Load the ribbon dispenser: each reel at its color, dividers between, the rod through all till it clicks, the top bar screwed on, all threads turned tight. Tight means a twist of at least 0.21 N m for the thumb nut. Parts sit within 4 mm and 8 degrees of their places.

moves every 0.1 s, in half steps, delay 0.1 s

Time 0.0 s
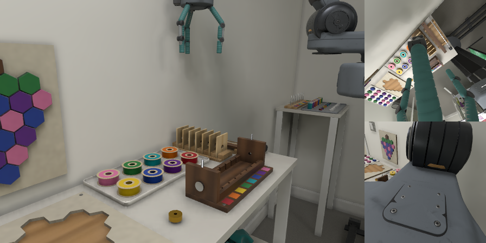C513 R515499460501600500563500578128e572417449

hold
B500503500
B500512500
B500524500
B500535500
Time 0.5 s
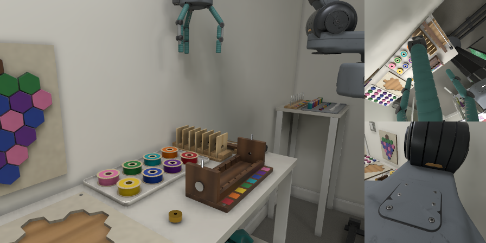C513 R515498459500600500563500578128e571417448

B500545500
B500553500
B500559500
B500563499
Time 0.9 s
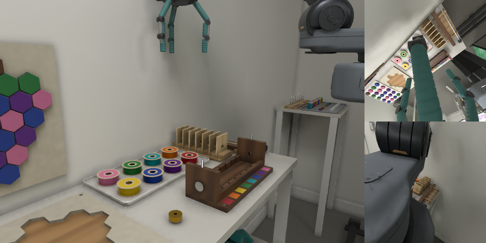C513 R503499444500600500563500578128e559417433

B500564499
B500564500
B499560500
B499555500
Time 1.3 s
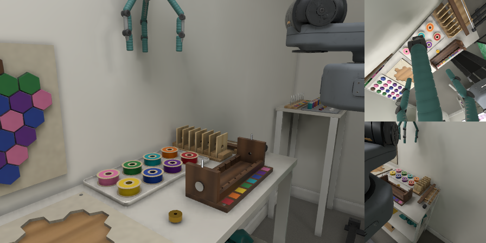C513 R482499419501600500563500578128e541417411

B500549500
B500541500
B500531500
B500520500
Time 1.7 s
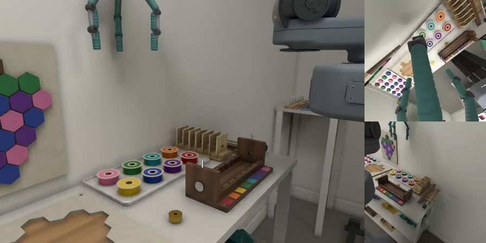C513 R469499403501600500563499578128e527417394

hold
hold
hold
hold
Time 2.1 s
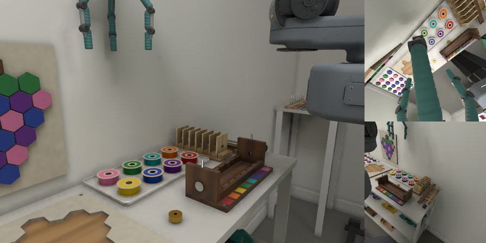C513 R468499401501600500563500578128e524417390

hold
hold
hold
hold
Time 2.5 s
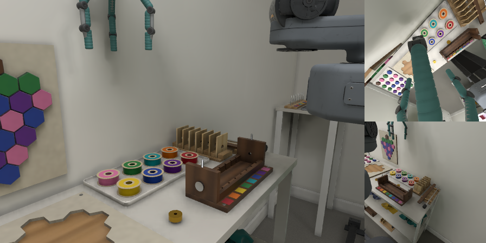C513 R468499401501600500563500578128e524417390

R500502500
R499512498e500512500
R500526500e500528500
R501538502e500540500
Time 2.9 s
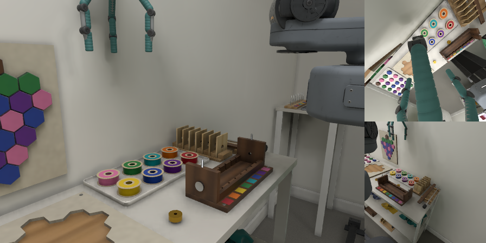C513 R468501401501600500563500578128e524418390

R500548500e500542500
R499554498e498542501
R500548500e498540501
R500538500e500538500
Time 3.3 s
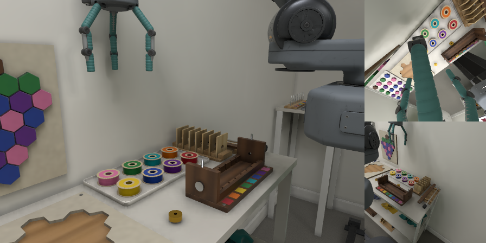C513 R468512401501600500563500578128e524427390

R500534500e502538499
R500536500e500540500
R500540500e500540500
R500540500e500540500
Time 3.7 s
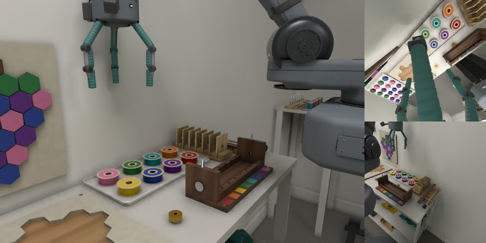C513 R468519401501600500563500578128e524436390

R500540500e500540500
R500538500e500540500
R500536500e500540500
R500530500e502540499
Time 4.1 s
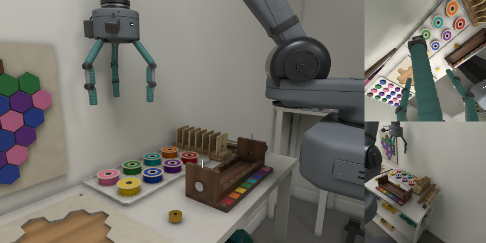C513 R468529401501600500563500578128e524445390

R500516500e502526499
R500504500
hold
hold
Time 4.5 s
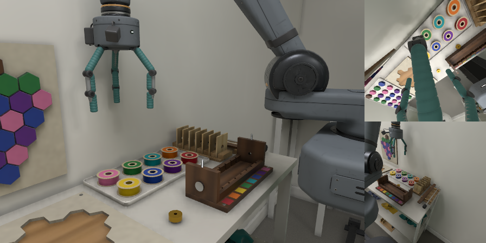C513 R467531401500600500563500578128e524450390

hold
R513510513504502501460
R530520526509504501460
R551532546516510503460
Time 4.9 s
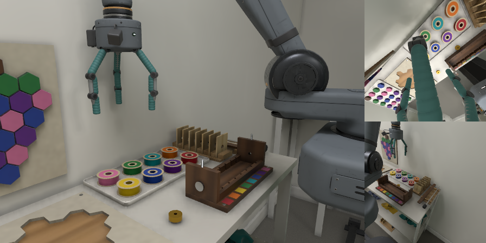C513 R469533403500600502564498577125e525449390

R569544563520512504460
R581552572523514505462
R585554577525516504500
R587556579527514506500
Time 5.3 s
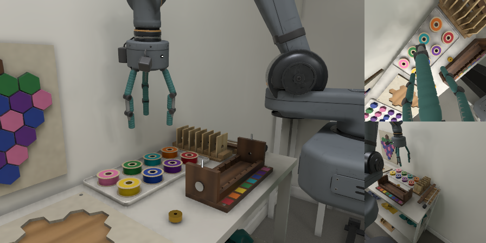C513 R485543417497598518571489570091e536445390

R585554579527514506500
R581550572525514504500
R574548566523512505500
R556536549518508504500
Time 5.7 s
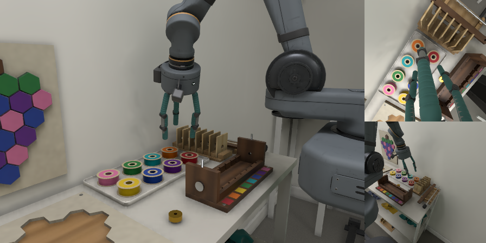C513 R503555434496593536579481559076e542443391

R538524532511506503500
R518512517506504500500
R506504506
hold
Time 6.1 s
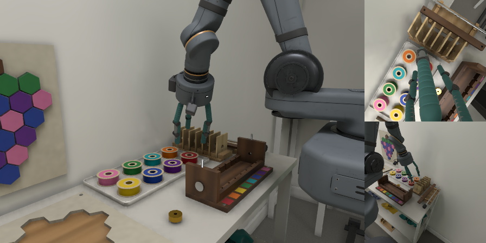C513 R510560440495590543581479554076e542443394

hold
hold
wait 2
R498516501
R497534503e463514508
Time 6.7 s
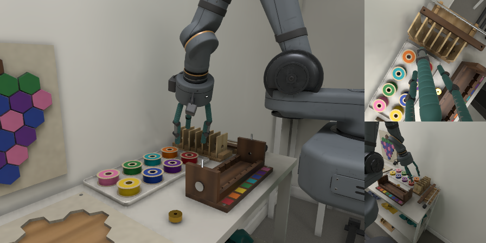C513 R510560440495590543581478554076e541443394

R497548503502500499500e447524507
R498552501e447528513
R499540498e461524515
R500524500e478514509
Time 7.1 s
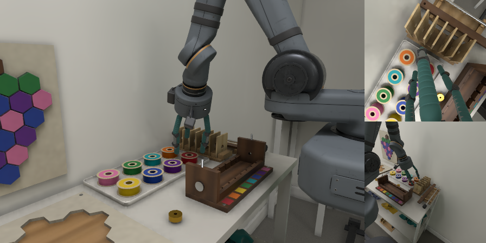C513 R509569440496590544581477554076e531448396

R502512499e489506504
hold
hold
hold
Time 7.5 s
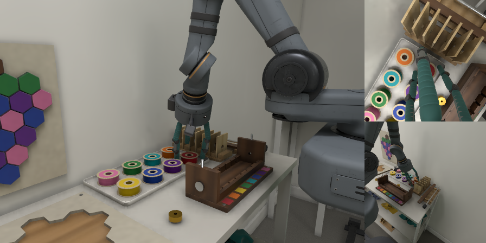C513 R509572440495590544581478554076e528450398

hold
hold
R500500500498500501489
hold
R500500500500500500500
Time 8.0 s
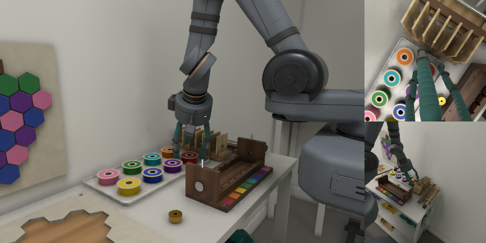C513 R509572440495590543581478554074e528450398

hold
hold
hold
R500500500500500500496
R500496500
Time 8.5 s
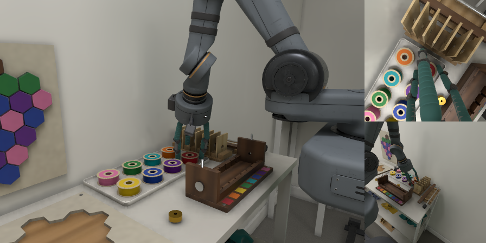C513 R509572440495590544581478554068e528450398

R501484502500502500500
R504468501498504501500
R509456501494508502500
R511450503491512505500
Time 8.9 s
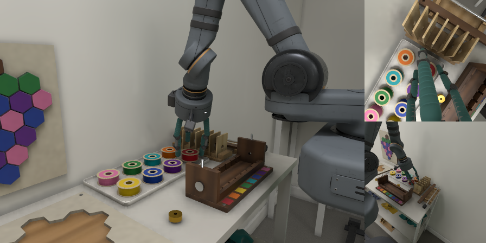C513 R510569440496590543582478553067e532448396

R511448503491514505500
R513448502491516505500
R532446502485524507500
R558440504478532509500
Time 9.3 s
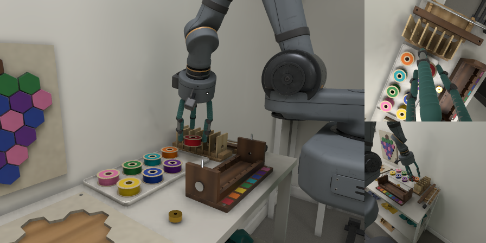C513 R513557441496592538588485545067e545442392

R584454506473538509500
R604476508473540507500
R616494508472540505500
R621502510473542502500
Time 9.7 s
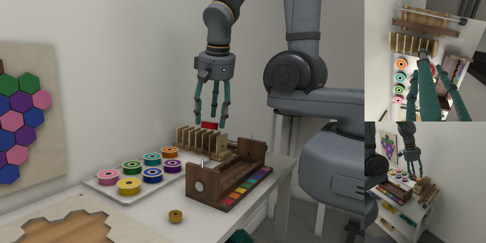C513 R530548442498597522598497522067e564440392

R617508510477540501500
R604512508478534499500
R575514505484526497500
R547514503491518497500
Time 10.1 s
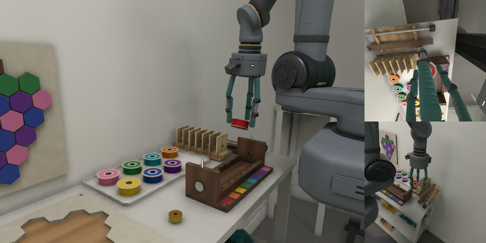C513 R554549444499600504600502493067e574440397

R523508501
R508502499499502498500
hold
hold
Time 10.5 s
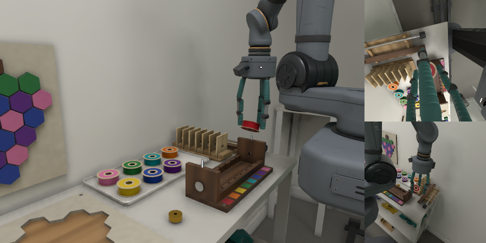C513 R560551444500600500599500485067e575440401

hold
hold
hold
R497508497
R494518494
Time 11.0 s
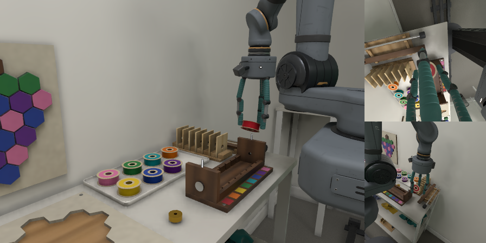C513 R560551444500600500599500485067e575440400

R494526494e466500511
R496532493498500501500e449502513
R496536493e455506517
R499536496e465508520
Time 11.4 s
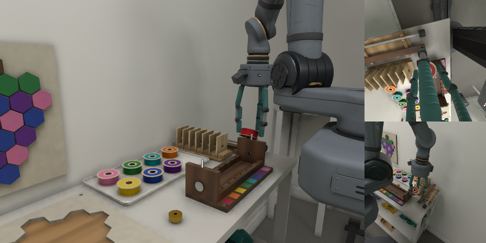C513 R559557442499600499599500485067e569440403

R498534494e473508520
R492532488e478508516
R489522487e483506506
R489510487e487504498
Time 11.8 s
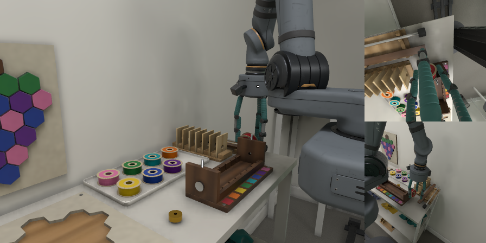C513 R558564441500600499599500485068e563442408

R492504490
R492502490
R496494493
R501484497
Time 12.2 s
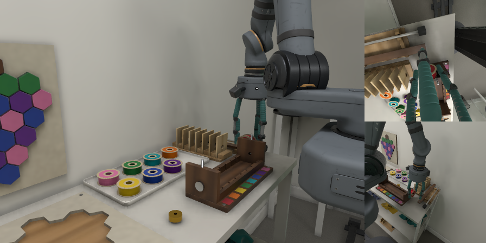C513 R557565441500600500599500486067e561442407

R506456504e499494460
R508422510e498492435
R503406501e500488429
R497404492
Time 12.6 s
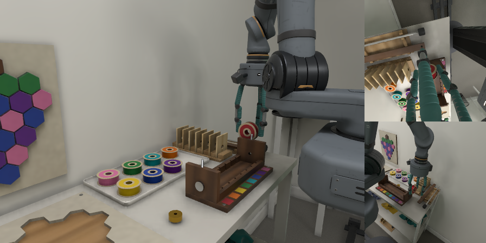C513 R558553441499600500599501485067e561441399

R480432465
R458468430
R443496403e481500410
R441512393e479500410
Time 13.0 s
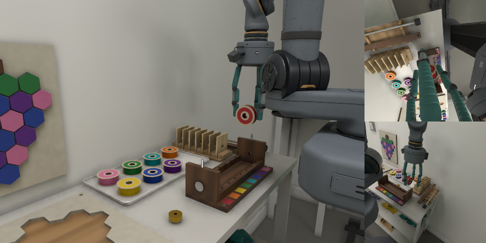C513 R552541431500600500599500485067e561440382

R441518399e488500424
R441518412e494500439
R440518421e497500453
R439518423e498502461
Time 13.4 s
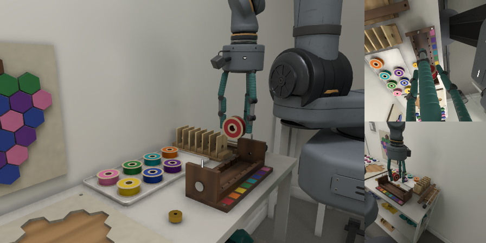C513 R539545410501600499599499485067e558440365

R439518423
R439516425
R448514437
R461510452
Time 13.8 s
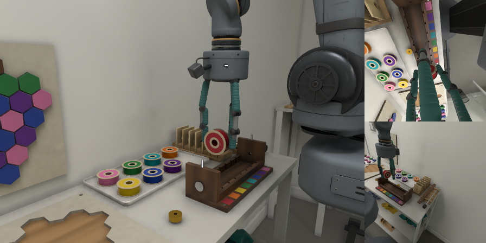C513 R527549393501600500599499485067e557441358

R478506471
R491502490499500503500
hold
hold
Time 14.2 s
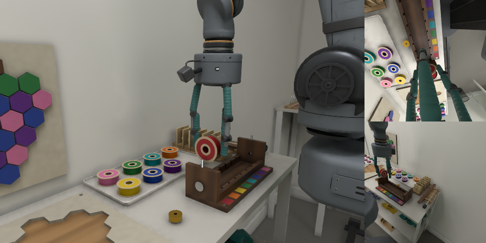C513 R522550388500600499599500485067e556441356

hold
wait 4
R500506500
R497514499
R497528499
